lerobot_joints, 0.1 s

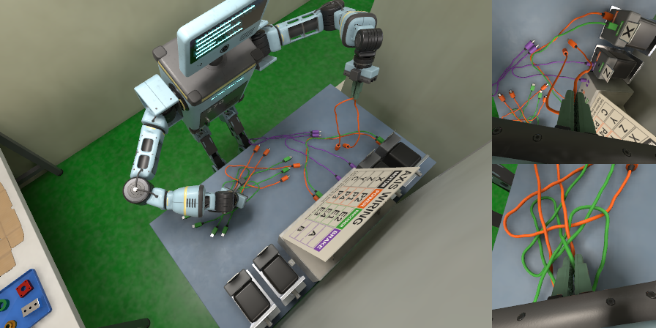R joints 96 55 -89 104 104 -69 -70, 434 -203 53, -20 43 -88, 91 41 0, 5. L joints 135 67 -88 99 105 -88 125, 511 355 332, 28 -25 -93, 96 3 28, 4. Torso joints 440. Base. Camera 807 -381 1198, -37 23 -90, 64 76 -7
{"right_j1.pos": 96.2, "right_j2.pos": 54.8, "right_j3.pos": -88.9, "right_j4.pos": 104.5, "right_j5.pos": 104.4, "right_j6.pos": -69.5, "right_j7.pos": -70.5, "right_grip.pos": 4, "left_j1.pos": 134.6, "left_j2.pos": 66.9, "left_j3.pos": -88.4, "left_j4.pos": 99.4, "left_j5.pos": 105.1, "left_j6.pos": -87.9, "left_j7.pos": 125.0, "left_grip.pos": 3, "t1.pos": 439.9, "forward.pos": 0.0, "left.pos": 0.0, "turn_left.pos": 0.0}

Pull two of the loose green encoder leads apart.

{"right_j1.pos": 96.2, "right_j2.pos": 54.8, "right_j3.pos": -88.8, "right_j4.pos": 104.4, "right_j5.pos": 104.4, "right_j6.pos": -69.5, "right_j7.pos": -70.5, "right_grip.pos": 0, "left_j1.pos": 134.0, "left_j2.pos": 72.6, "left_j3.pos": -87.2, "left_j4.pos": 106.8, "left_j5.pos": 107.1, "left_j6.pos": -89.2, "left_j7.pos": 126.5, "left_grip.pos": 0, "t1.pos": 439.9, "forward.pos": 0.0, "left.pos": 0.0, "turn_left.pos": 0.0}
